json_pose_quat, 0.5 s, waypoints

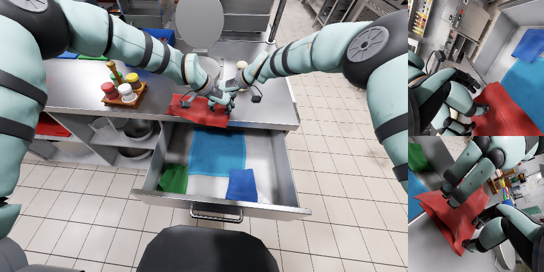R 642 -19 888, 26 2 -97, 7 100 4, 34, tips 13 16 105, 18 62 105, 4 63 105. L 561 -4 908, 26 -1 -97, 6 100 1, 34, tips 13 -16 104, 18 -63 105, 3 -63 105. Base. Head 6 46. Camera 157 8 1325, 57 7 -82, 10 -100 -2
{"right": {"position": [0.642, -0.019, 0.888], "rotation": [0.130, 0.040, 0.991, 0.017], "gripper": 0.034, "thumb": [0.013, 0.016, 0.105], "index": [0.018, 0.062, 0.105], "middle": [0.004, 0.063, 0.105]}, "left": {"position": [0.561, -0.004, 0.908], "rotation": [0.131, 0.031, 0.991, 0.000], "gripper": 0.034, "thumb": [0.013, -0.016, 0.104], "index": [0.018, -0.063, 0.105], "middle": [0.003, -0.063, 0.105]}, "base": [0.000, 0.000, 0.000], "head": [0.098, 0.799]}

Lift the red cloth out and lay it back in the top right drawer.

{"right": {"position": [0.645, -0.018, 0.881], "thumb": [0.013, 0.016, 0.104], "index": [0.018, 0.063, 0.105]}, "left": {"position": [0.561, -0.003, 0.908], "rotation": [0.126, 0.031, 0.992, -0.002], "middle": [0.003, -0.062, 0.105]}, "head": [0.116, 0.794]}
